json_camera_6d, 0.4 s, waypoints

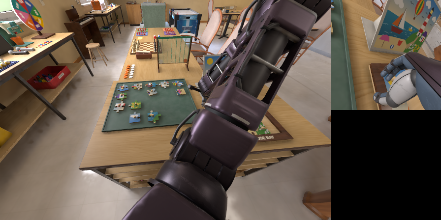R 225 -42 629, 1 67 75, 64 -58 50, 31, tips 12 17 104, 19 61 105, 5 61 105, -9 34 55, -19 34 49. Base. Head -60 48. Camera 509, 0 -67 -74
{"arm": {"position": [0.225, -0.042, 0.629], "rotation": [-0.766, -0.472, 0.436, 0.642, -0.577, 0.504], "gripper": 0.031, "thumb": [0.012, 0.017, 0.104], "index": [0.019, 0.061, 0.105], "middle": [0.005, 0.061, 0.105], "ring": [-0.009, 0.034, 0.055], "little": [-0.019, 0.034, 0.049]}, "base": [0.000, 0.000, 0.000], "head": [-1.047, 0.836]}

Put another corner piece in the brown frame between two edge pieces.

{"arm": {"position": [0.153, -0.108, 0.688], "rotation": [-0.999, -0.024, 0.026, 0.035, -0.743, 0.668], "gripper": 0.032, "thumb": [0.012, 0.017, 0.105], "index": [0.020, 0.062, 0.105], "middle": [0.005, 0.061, 0.105], "ring": [-0.009, 0.034, 0.055], "little": [-0.019, 0.034, 0.049]}, "base": [0.000, 0.000, 0.000], "head": [-1.047, 0.836]}
